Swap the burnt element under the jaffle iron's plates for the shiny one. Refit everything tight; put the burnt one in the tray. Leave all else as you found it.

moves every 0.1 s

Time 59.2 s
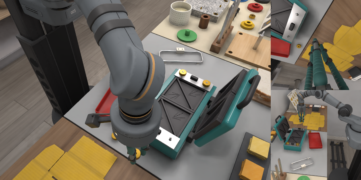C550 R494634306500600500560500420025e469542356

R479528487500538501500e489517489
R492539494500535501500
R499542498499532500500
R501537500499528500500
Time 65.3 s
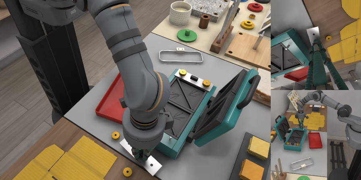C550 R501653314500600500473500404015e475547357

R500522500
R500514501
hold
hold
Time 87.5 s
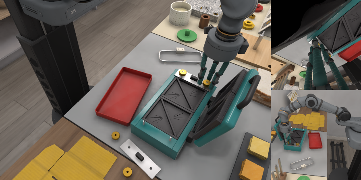C550 R562641377500600500436500423033e515541400

R500500499499557500500
R500500500499557500500
R501500501500557500500
R500500500500557500500
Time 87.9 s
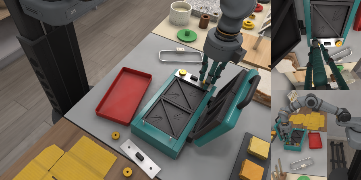C550 R562641377500600500400500499033e515540401

R500500499500557500500
R500500500500557500500
R500500500500557500500
R500500500500544500486
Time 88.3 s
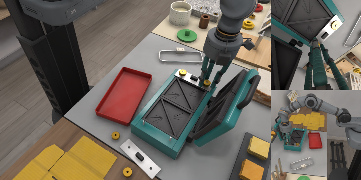C550 R562641377500600500434500575033e516540403

R500500500500521500500
hold
hold
R500500499500500500500
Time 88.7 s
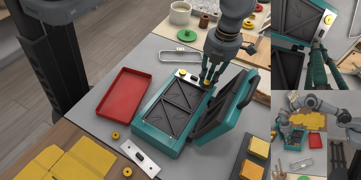C550 R562641377500600500449500586026e516540403

hold
hold
R500500499500500500490
R500500499500487500500
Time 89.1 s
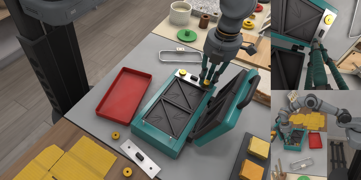C550 R562641377500600500449500586025e516540403

R500500499499464500500
R500500499499449500500
R500500499500443500500
R500500499500443500500
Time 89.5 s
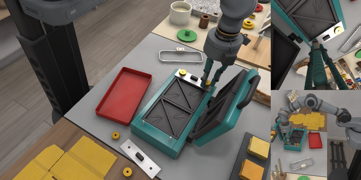C550 R562641377500600500407500536025e516540402

R500500499499443500500
R500500499500442499500
R500500499500442499500
R500500499500443500500
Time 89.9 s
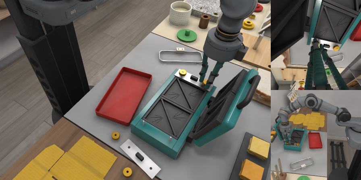C550 R562641377500600500412500453025e515540401

R500500499500443500500
R500500499500443499500
R500500499500443499500
R500500500500443499500
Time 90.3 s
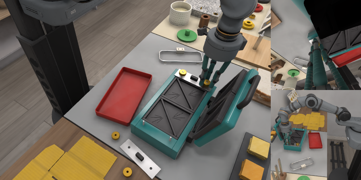C550 R562641377500600500478500402025e514541400

R501500500500442500500
R501500500500443500500
R500500500500443499500
R500500500500442499500
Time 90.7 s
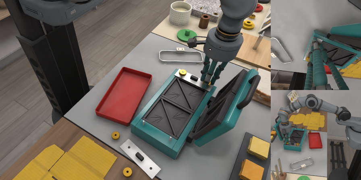C550 R562641377500600500560500420025e513542399

R500500500500443499500
R500500500500443500500
R500499500500443500500
R500498500500443499500
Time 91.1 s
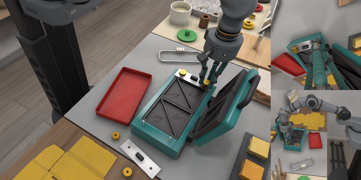C550 R562641377500600500600500493025e513543398

R500497501500443499500
R500498500500455500500
R500499500500478500500
hold
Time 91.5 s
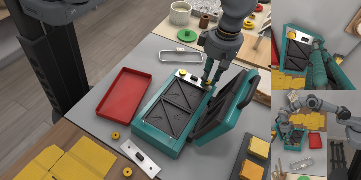C550 R562640377500600500585500552025e512543398

hold
R500490500500505500500
R499481502500511500500
R496482511500524500500e495485506
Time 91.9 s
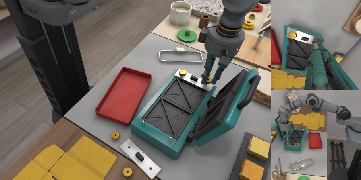C550 R562636377500600500589500545025e511540399

R494487520500536501500e493485510
R492493527500542501500
R490498531500543501500
R489501533500543500500
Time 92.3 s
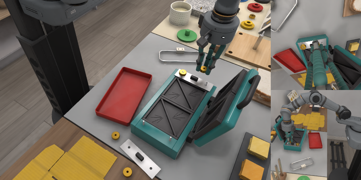C550 R559633388500600500599500489025e509532404

R488500533501544500500
R488499532501544501500
R489501531501544501500
R492507527500543501500
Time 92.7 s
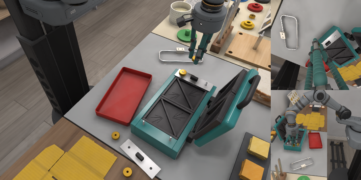C550 R554633402500600500572500430025e506526412

R494513521500543500500
R496522512501543500500
R498529504501544500500
R499533500500544500500
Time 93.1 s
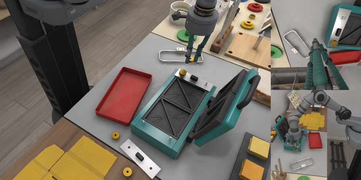C550 R552642408500600500515500401025e510529415

R500534500500542500500
R500531501500538500500
R500526500500533499500
R500519499500520499500
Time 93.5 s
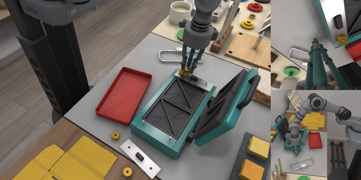C550 R552656408500600500459500409025e515537415

R500512500
R500506500
hold
hold
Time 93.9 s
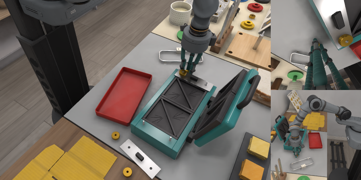C550 R552659408500600500453500411025e516539414

R500500500500500500511
hold
hold
hold
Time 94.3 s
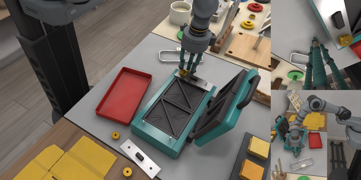C550 R552659408500600500453500412037e516539414

hold
hold
R500495500500503500500
R500486500500507500500
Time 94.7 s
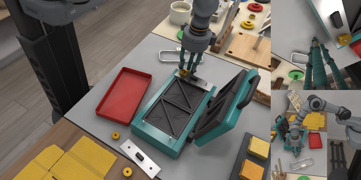C550 R552657408500600500451500413036e516538414

R500479500500518500500
R500477500500532501500
R500476500500541501500
R500476500500544500500
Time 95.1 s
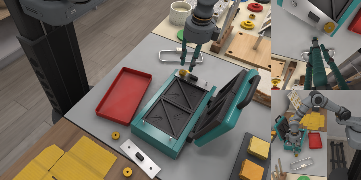C550 R552647408500600500415500447036e513531415

R500476500500544500500
R500477500500545501500
R499479499500544501500
R498481497500544500500
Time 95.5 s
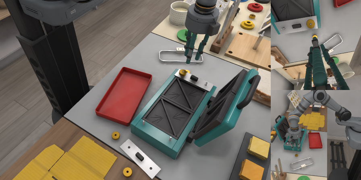C550 R552637408500600500401500511036e510525417

R496485492500544500500
R493491486500544501500
R490496482500544501497
R489499480500544500497
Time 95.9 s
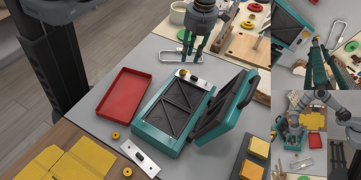C550 R549634402500600500429500570035e507521414

R488500480500544500500e492499487
R488500479500544501500
R489502480500544501500
R491505484499543500500
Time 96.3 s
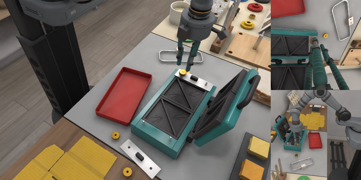C550 R543634393500600500487500599033e504520409

R495505490499532500500
R498502496500515500500
R499500498500504500500
hold
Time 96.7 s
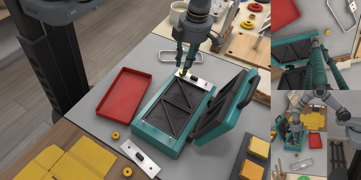C550 R542635391500600500509500600033e503520408

R500500500
R500504501
R501510501
R500514500
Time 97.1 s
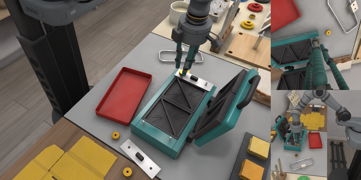C550 R542638391500600500509500600033e504521407

R500515499
R500511500500500500486
hold
hold
